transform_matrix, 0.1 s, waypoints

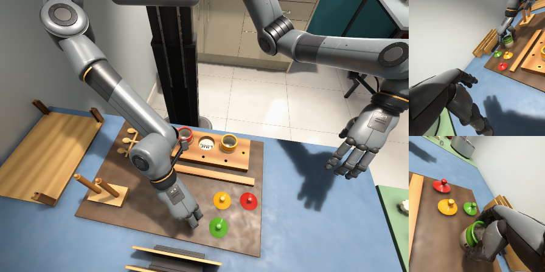R 653 128 47, 1 -1 -100, 77 64 0, 51, tips 16 12 124, 27 79 124, 6 79 125, -13 40 59. L 523 528 189, 0 1 -100, -87 49 0, 96, tips 17 13 122, 29 -106 123, 6 -107 125, -18 -107 121. Base. Camera 785 184 631, -55 -2 -83, -4 100 0
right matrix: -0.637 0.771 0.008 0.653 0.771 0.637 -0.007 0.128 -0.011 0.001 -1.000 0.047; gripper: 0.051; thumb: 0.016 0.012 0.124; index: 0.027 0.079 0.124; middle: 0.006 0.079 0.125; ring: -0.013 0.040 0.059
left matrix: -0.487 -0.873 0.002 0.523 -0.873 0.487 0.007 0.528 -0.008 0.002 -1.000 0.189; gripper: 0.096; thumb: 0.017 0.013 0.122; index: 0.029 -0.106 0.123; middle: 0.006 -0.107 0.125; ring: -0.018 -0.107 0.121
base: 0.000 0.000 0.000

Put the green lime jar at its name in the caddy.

right matrix: -0.637 0.771 0.008 0.633 0.771 0.637 -0.007 0.138 -0.010 0.001 -1.000 0.097; gripper: 0.037; thumb: 0.018 0.022 0.123; index: 0.026 0.073 0.124; middle: 0.006 0.074 0.124; ring: -0.013 0.041 0.058
left matrix: -0.483 -0.876 0.008 0.523 -0.876 0.483 0.009 0.528 -0.012 -0.002 -1.000 0.189
